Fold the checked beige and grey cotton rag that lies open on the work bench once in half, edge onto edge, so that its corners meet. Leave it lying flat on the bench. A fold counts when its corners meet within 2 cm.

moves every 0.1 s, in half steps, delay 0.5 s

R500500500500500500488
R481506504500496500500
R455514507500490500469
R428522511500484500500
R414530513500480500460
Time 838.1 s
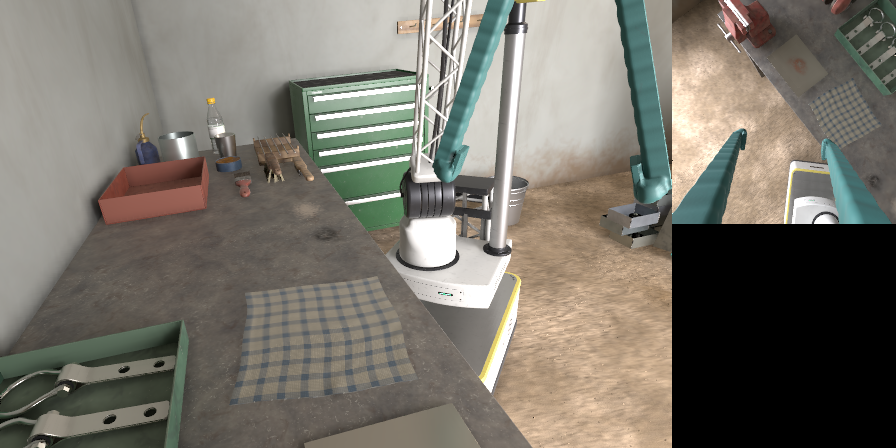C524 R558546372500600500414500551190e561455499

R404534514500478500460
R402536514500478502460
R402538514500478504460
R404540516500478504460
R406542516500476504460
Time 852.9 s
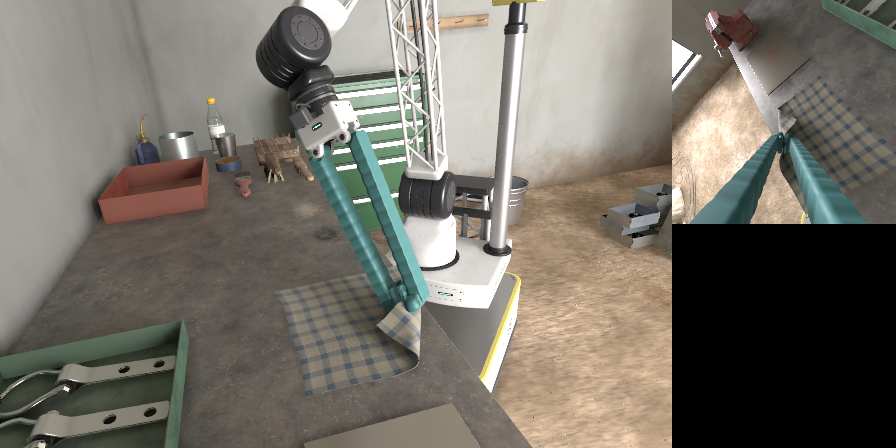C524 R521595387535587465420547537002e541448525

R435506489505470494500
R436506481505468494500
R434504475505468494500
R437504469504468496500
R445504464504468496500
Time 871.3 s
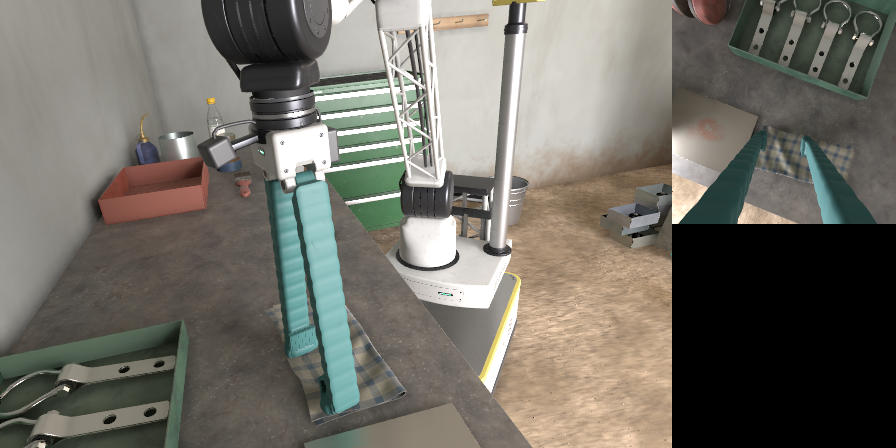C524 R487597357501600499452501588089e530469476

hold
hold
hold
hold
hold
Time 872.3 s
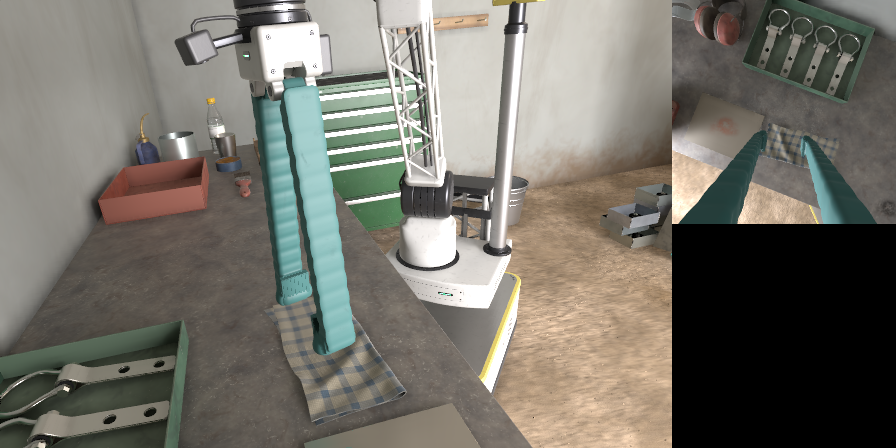C524 R488575356501600499452501588089e531468478

hold
hold
hold
hold
hold
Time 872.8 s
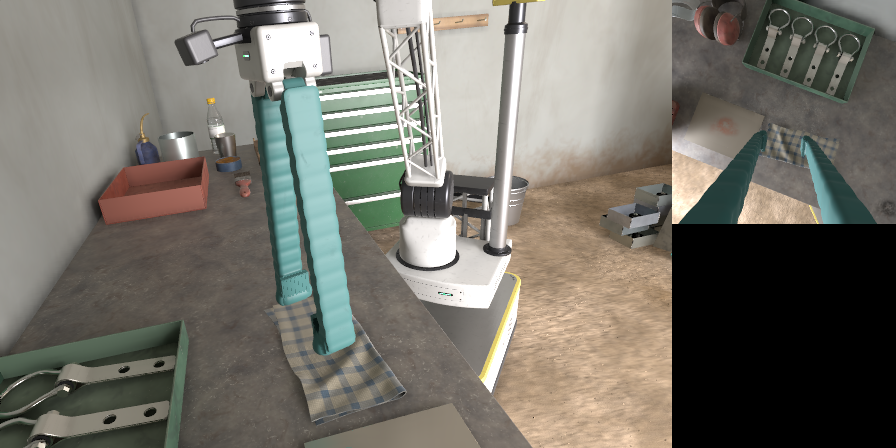C524 R488576356501600499452501588089e531468478

done
